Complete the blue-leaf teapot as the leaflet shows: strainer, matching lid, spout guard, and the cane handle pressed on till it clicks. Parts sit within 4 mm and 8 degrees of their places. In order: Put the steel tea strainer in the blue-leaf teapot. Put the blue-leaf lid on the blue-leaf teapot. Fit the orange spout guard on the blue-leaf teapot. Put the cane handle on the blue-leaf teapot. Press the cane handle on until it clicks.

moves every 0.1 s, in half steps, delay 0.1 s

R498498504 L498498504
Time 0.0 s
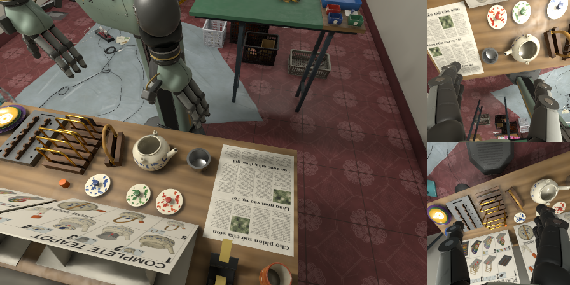C555 R391594381500600500590500457126t500425645i523574647m500574647r477574647e334510429 L474605348499600500410499543126t500576645i523426647m500426647r477426647e524514402

B500502502
B499509506
B498518511
B498527517
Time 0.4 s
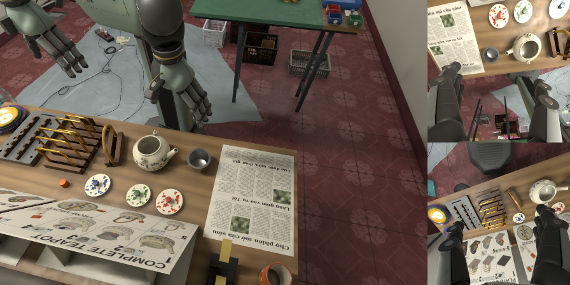C555 R395594380501600500591499458126t500425645i523574647m500574647r477574647e338510426 L479605348500600500409500542126t500576645i523426647m500426647r477426647e529514402

B497536523
B496543527
B494549531
B494553534
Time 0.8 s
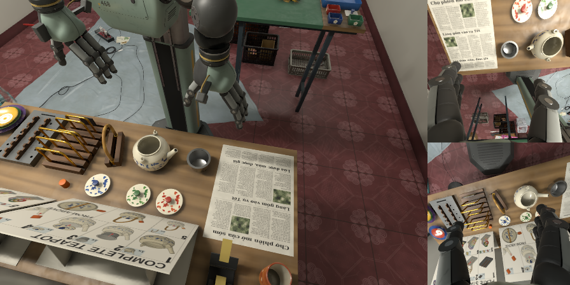C555 R421594372500600500594500466126t500425645i523574647m500574647r477574647e360510414 L507605347499600500406499535126t500576645i523426647m500426647r477426647e552514405

B493557537
B493559538
B493560539
B493561539
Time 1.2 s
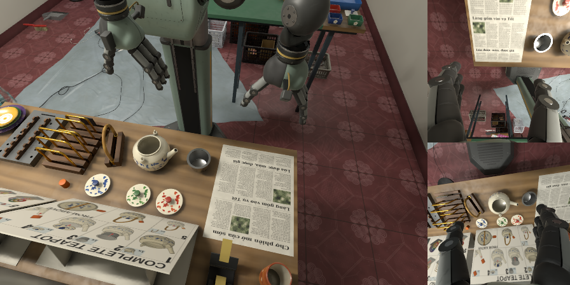C555 R458594365500600500597500477126t500425645i523574647m500574647r477574647e392510400 L546605350499600500403499524126t500576645i523426647m500426647r477426647e584514413

B493559538
B494556536
B495550532
B495545529
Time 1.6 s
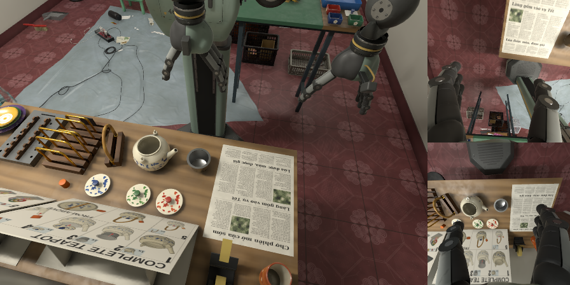C555 R495594362500600500599500487126t500425645i523574647m500574647r477574647e424510389 L584605357499600500401499513126t500576645i523426647m500426647r477426647e614514424

B496539525
B497532521
B498523515
B499514510
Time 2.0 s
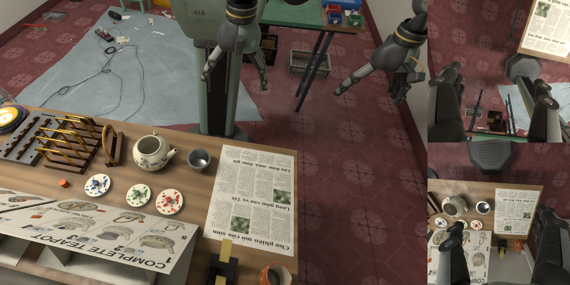C555 R515594362500600500600500494126t500425645i523574647m500574647r477574647e444510385 L605605363499600500400499506126t500576645i523426647m500426647r477426647e630514431

L495496502 B500506504
hold
hold
hold
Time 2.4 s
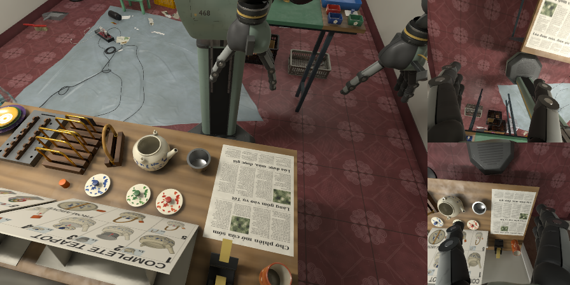C555 R516594362501600500600499494126t500425645i523574647m500574647r477574647e445510385 L606605363499600500400499506126t500576645i523426647m500426647r477426647e632514432

hold
hold
hold
hold
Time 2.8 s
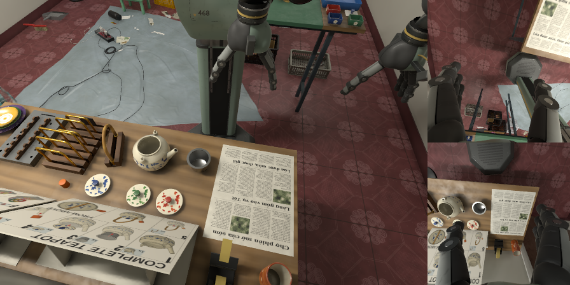C555 R518594362500600500600500495126t500425645i523574647m500574647r477574647e446510385 L607605364499600500400499506126t500576645i523426647m500426647r477426647e632514432

hold
hold
R488512498t500501500i500499500m500499500r500499500e497498501
R477530492t500505500i500495500m500495500r500495500e487498502
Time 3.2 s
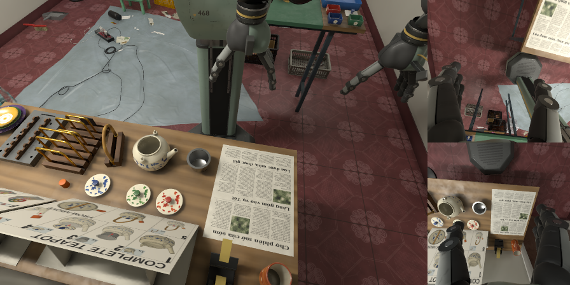C555 R516595362500600500600500495126t500425645i523574647m500574647r477574647e446510385 L607605364499600500400499506126t500576645i523426647m500426647r477426647e632514432

R463548485500498500500t500508500i500492500m500492500r500492500e477510492
R452562479500494500500t500510500i500490500m500490500r500490500e469526482
R445570476500478500500t500510500i500489500m500489500r500489500e465532477
R443574475500460500500t500508500i500490500m500490500r500490500e465530480
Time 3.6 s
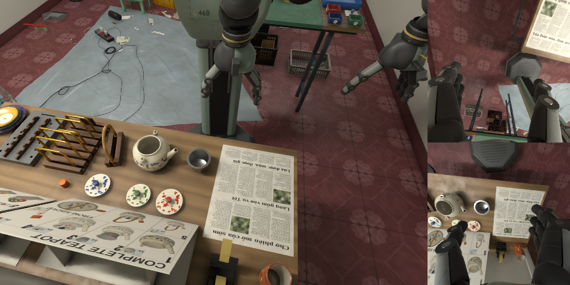C555 R507608357500600500600500502110t500435646i523562647m500562647r477562647e439514382 L607605364499600500400499506126t500576645i523426647m500426647r477426647e632514432

R445574476498450499500t500507499i500496499m500496499r500496499e466536478
R447572477498448499500t500505499i500496499m500496499r500496499e466540478
R447570477500448500500t500500501i500498500m500498500r500498500e471536482
R447572477500450500500t500496500i500499500m500499500r500499500e476532485
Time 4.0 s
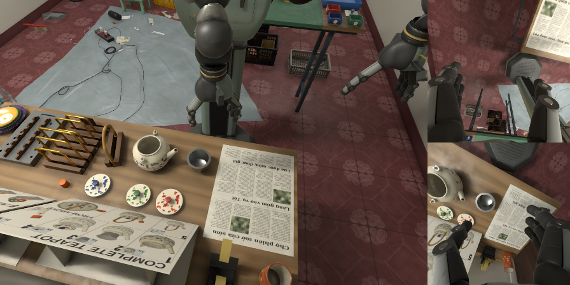C555 R496624351500600500592500540098t500441645i523556646m500556646r477556646e432522378 L607605364499600500400499506126t500576645i523426647m500426647r477426647e632514432

R450572479500462500500t500499499e479534484
R456566481498480499500t500503499i500499500m500499500r500499500e483534484
R468554488498492499500t500511501i500495501m500495501r500495501
R481538493t500502500i500499500m500499500r500499500
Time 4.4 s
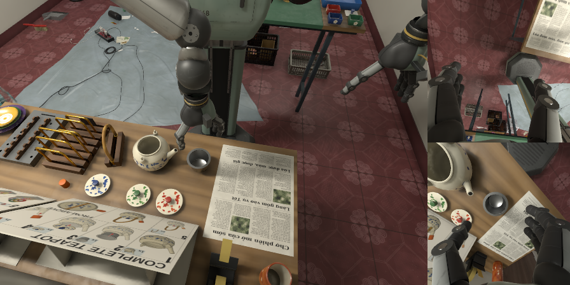C555 R487639347500600500583500556096t500442645i523555647m500555647r477555647e427529375 L607605363499600500400499506126t500576645i523426647m500426647r477426647e632514432

R492524498t500501500i500501500m500501500r500501500
R497518501
R499512502
R499510502
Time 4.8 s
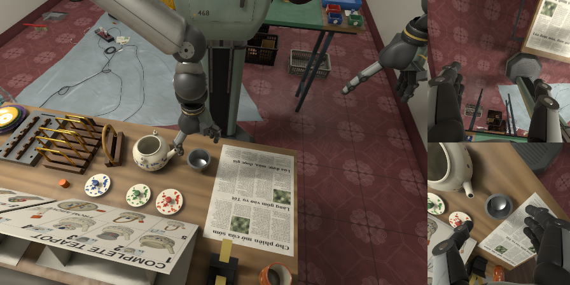C555 R486643346500600500583500556095t500443645i523555647m500555647r477555647e427532373 L607605364499600500400499506126t500576645i523426647m500426647r477426647e632514432

R496506503
R496504503
hold
hold
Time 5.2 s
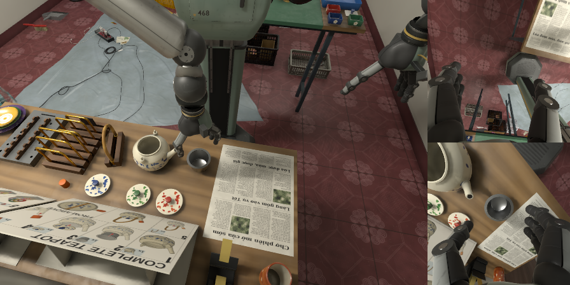C555 R486645347500600500583500556095t500443645i523555647m500555647r477555647e427533373 L607605364499600500400499506126t500576645i523426647m500426647r477426647e632514432

hold
hold
hold
R498496504
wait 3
R499518502500498500500
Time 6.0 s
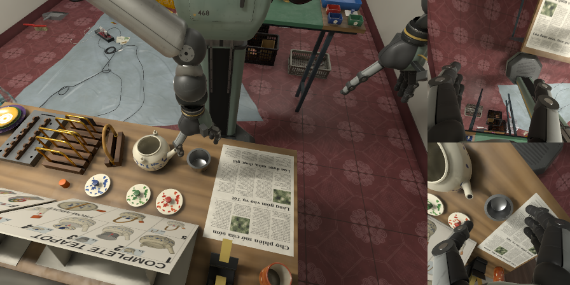C555 R486644347500600500583500556095t500443645i523555647m500555647r477555647e427533373 L607605364499600500400499506126t500576645i523426647m500426647r477426647e632514432

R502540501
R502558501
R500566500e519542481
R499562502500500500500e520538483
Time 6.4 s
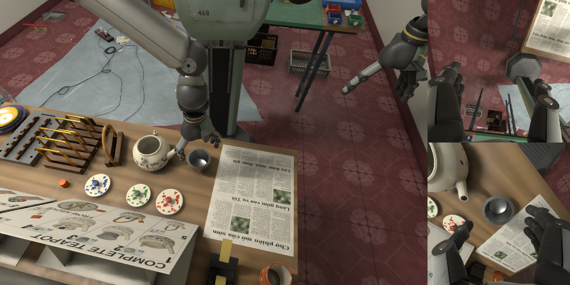C555 R486654347500600500582500557095t500443645i523555647m500555647r477555647e430540369 L607605364499600500400499506126t500576645i523426647m500426647r477426647e632514432

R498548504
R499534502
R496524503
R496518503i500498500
